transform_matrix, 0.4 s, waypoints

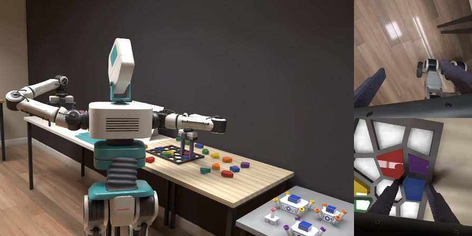R 212 -448 31, 0 0 -100, -87 -48 0, 62. L 320 320 227, 0 0 -100, 24 -97 0, 128. Base. Camera -1645 178 656, 94 -28 -19, -27 -96 5
right matrix: 0.485 -0.875 -0.002 0.212 -0.875 -0.485 0.000 -0.448 -0.001 0.002 -1.000 0.031; gripper: 0.062
left matrix: 0.970 0.242 0.003 0.320 0.242 -0.970 -0.001 0.320 0.003 0.002 -1.000 0.227; gripper: 0.128
base: 0.000 0.000 0.000

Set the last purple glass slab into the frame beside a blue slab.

right matrix: 0.481 -0.877 -0.002 0.211 -0.877 -0.481 0.000 -0.452 -0.001 0.002 -1.000 0.058
left matrix: 0.970 0.241 0.003 0.320 0.241 -0.970 -0.001 0.320 0.003 0.002 -1.000 0.227
